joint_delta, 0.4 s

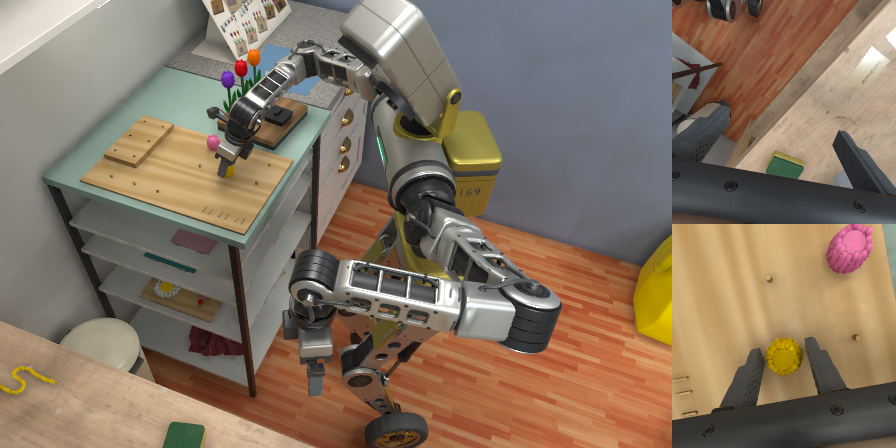R joints 68 55 -76 115 -123 90 85, 457 -252 40, 30 -16 -94, -46 -89 0, 44. L joints 28 115 -15 115 116 -94 16, 291 431 234, 0 0 -100, 0 100 0, 110. Torso joints 415. Base. Camera 342 889 1056, -11 -67 -74, -99 11 5

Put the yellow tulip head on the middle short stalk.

R489499494497488488504500 B500500500
